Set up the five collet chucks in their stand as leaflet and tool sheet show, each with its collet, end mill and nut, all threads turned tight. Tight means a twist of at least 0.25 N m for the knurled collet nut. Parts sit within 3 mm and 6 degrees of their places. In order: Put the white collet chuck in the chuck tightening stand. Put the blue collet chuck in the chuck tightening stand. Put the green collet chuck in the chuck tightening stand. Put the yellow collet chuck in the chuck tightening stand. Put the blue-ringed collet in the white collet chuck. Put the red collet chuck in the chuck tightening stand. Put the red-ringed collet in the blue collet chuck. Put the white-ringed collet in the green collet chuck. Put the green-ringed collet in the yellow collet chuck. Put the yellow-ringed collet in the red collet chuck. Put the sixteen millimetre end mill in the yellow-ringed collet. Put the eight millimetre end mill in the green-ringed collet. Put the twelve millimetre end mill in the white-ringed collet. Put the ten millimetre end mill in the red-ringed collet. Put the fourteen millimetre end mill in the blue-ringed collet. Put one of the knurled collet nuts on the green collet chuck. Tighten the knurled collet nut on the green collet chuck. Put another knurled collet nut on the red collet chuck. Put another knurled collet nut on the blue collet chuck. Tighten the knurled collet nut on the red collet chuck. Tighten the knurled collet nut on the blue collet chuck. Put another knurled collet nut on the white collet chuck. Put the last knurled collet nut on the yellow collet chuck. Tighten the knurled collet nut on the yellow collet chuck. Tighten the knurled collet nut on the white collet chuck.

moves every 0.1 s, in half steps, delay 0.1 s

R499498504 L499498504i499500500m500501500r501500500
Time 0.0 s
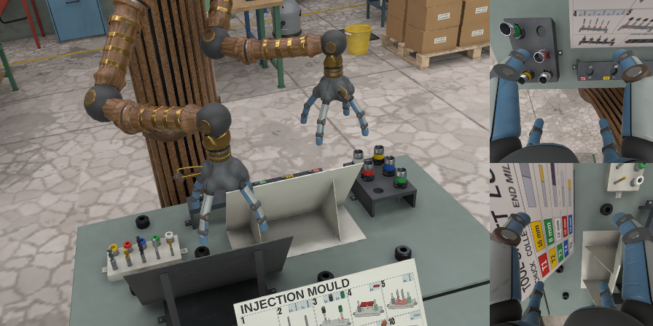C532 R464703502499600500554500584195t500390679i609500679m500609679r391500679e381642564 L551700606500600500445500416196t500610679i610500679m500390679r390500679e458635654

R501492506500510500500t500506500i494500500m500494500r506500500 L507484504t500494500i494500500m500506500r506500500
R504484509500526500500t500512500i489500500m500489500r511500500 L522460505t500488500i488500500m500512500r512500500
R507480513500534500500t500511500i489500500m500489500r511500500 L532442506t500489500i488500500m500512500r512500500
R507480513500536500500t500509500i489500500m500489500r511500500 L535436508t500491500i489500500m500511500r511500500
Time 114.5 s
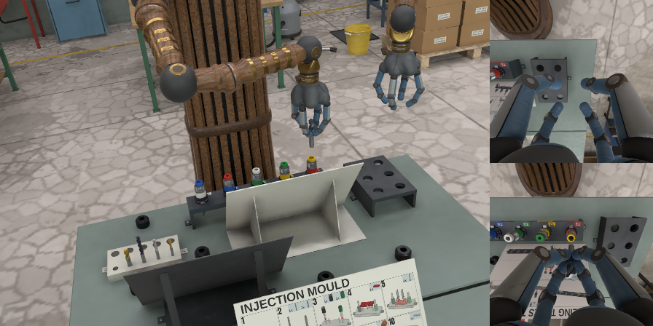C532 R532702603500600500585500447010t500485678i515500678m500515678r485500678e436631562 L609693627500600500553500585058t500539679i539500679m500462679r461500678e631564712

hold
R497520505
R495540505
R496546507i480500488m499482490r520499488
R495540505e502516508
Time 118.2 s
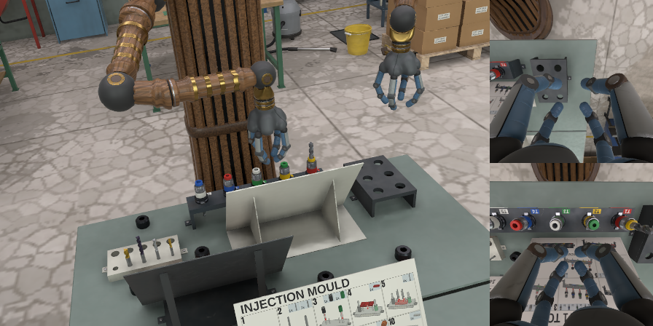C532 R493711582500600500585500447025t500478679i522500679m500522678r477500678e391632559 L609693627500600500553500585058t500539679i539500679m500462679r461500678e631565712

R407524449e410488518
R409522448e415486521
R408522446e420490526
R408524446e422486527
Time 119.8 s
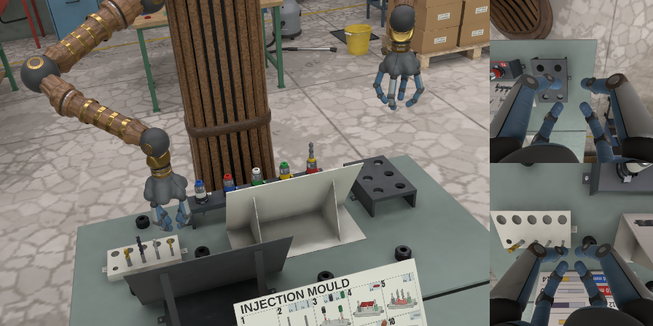C532 R416734535500600501585500447025t500478679i522500679m500522678r477500678e333623584 L609693627500600500553500585058t500539679i539500679m500462679r461500678e631565712

R486518495
R494508500
hold
R499500502
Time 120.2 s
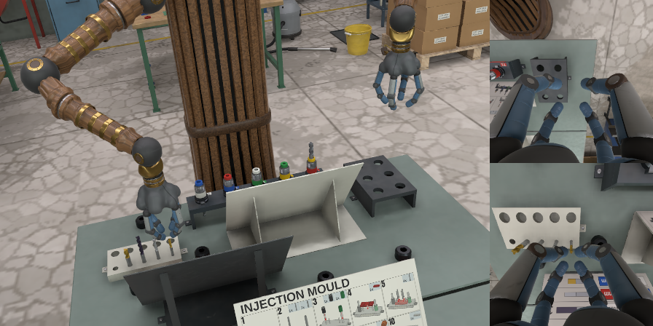C532 R412738533500600500585500447025t500478679i522500679m500522678r477500678e332624585 L609693627500600500553500585058t500539679i539500679m500462679r461500678e631565712

hold
hold
R498518500500510500500t500503500i498500500m500498500r502500500
R500536500500518500500t500502499i498500499m500498499r502500499
R500548502498514500500t500506497i491500496m500492496r509500496
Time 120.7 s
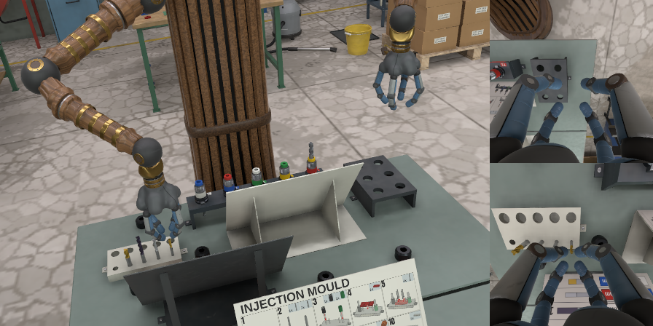C532 R412740533500600500583500445024t500478679i522500679m500522678r478500678e333626585 L609693627500600500553500585058t500539679i539500679m500462679r461500678e631565712

R499550502t500504500i496500500m500497500r503500500
R499546502
R499534502t500501502i499500503m500500503r500500503
R496518501500498500500t500504501i497500501m500498501r503500501e509506496
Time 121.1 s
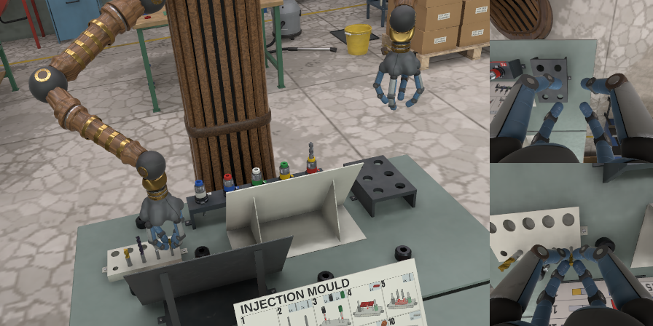C532 R412750533500600500580500440015t500483678i517500678m500518678r482500678e336633586 L609693627500600500553500585058t500539679i539500679m500462679r461500678e631565712

Rt500504500i495500500m500496500r504500500e505498495
Rt500505500i494500500m500495500r506500500
Rt500505500i494500500m500495500r505500500
Rt500505500i494500499m500495500r505500500
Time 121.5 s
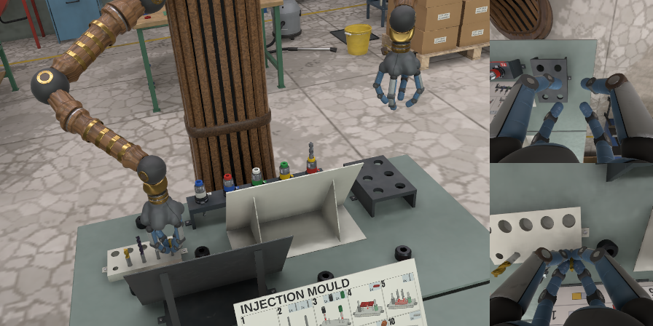C532 R412753533500600500580500440008t500487679i514500679m500515679r485500679e336634586 L609693627500600500553500585058t500539679i539500679m500462679r461500678e631565712

R499498502500502500500t500501500i497500499m500499500
R499494502t500506496i490500494m500491495r509500495
R500486502t500511492i483500489m500483489r517500489
R500460500t500515490i477500485m500478486r522500485
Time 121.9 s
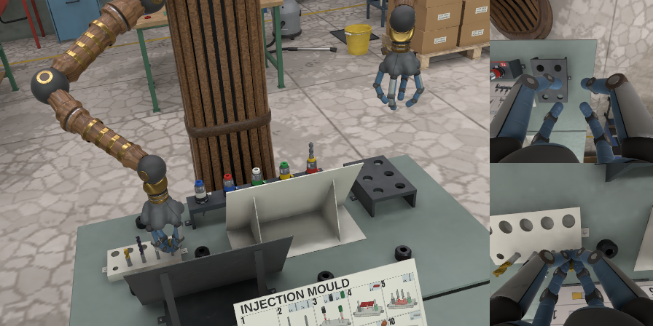C532 R412752533500600500580500440005t500489680i511500680m500513680r487500680e336634586 L609693627500600500553500585058t500539679i539500679m500462679r461500678e631565712

R501436504i479500486
R512418514t500513492m500480487e485456491
R533414525r520500487e494456485
R555428540e509472479
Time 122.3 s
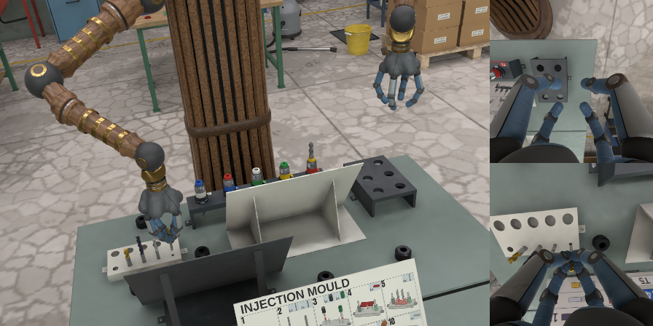C532 R414740534500600500580500440002t500491678i510500679m500512679r489500679e333627586 L609693627500600500553500585058t500539679i539500679m500462679r461500678e631565712

R573446552e522488474
R582462558e534498469
R585470561
R585472561
